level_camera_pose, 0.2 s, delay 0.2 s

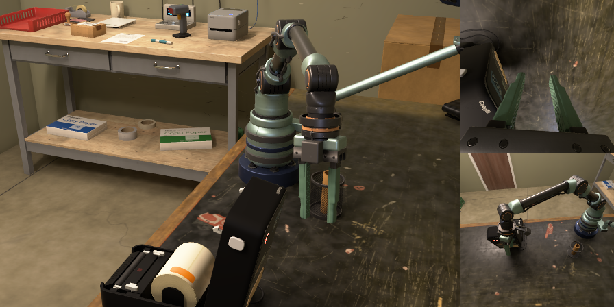R 154 499 840, 1 98 -20, 84 -12 -53, 39. Camera 725, 0 42 91, 100 0 0
R538625460501598480584488447039

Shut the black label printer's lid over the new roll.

R535624450501595470579481442039
